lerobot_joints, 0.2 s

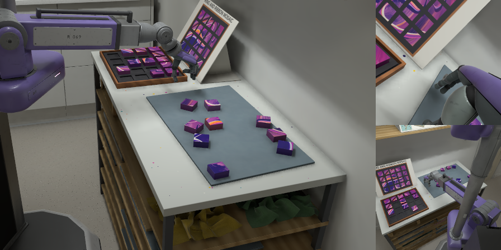R joints -41 84 55 0 -46 0, 528 434 73, 0 0 -100, 76 65 0, 61, tips 15 9 122, 24 85 123, 7 85 123, -9 32 78, -18 32 70. Torso joints 695. Base. Camera 907 -1202 827, -18 85 -50, 97 24 5
{"j1.pos": -40.8, "j2.pos": 83.6, "j3.pos": 55.0, "j4.pos": -0.2, "j5.pos": -46.4, "j6.pos": 0.3, "grip.pos": 65, "thumb_x.pos": 14.7, "thumb_y.pos": 9.5, "thumb_z.pos": 122.2, "index_x.pos": 24.0, "index_y.pos": 85.5, "index_z.pos": 123.3, "middle_x.pos": 6.7, "middle_y.pos": 84.7, "middle_z.pos": 123.1, "ring_x.pos": -9.1, "ring_y.pos": 31.9, "ring_z.pos": 78.0, "little_x.pos": -18.2, "little_y.pos": 32.2, "little_z.pos": 70.0, "t1.pos": 694.9, "forward.pos": 0.0, "left.pos": 0.0, "turn_left.pos": 0.0}

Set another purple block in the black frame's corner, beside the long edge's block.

{"j1.pos": -40.9, "j2.pos": 83.5, "j3.pos": 55.9, "j4.pos": -0.4, "j5.pos": -46.4, "j6.pos": 0.4, "grip.pos": 65, "thumb_x.pos": 14.9, "thumb_y.pos": 9.3, "thumb_z.pos": 122.3, "index_x.pos": 24.0, "index_y.pos": 85.6, "index_z.pos": 123.3, "middle_x.pos": 6.7, "middle_y.pos": 84.7, "middle_z.pos": 123.1, "ring_x.pos": -9.2, "ring_y.pos": 31.7, "ring_z.pos": 77.0, "little_x.pos": -17.6, "little_y.pos": 32.5, "little_z.pos": 70.5, "t1.pos": 694.9, "forward.pos": 22.3, "left.pos": -46.9, "turn_left.pos": -0.8}
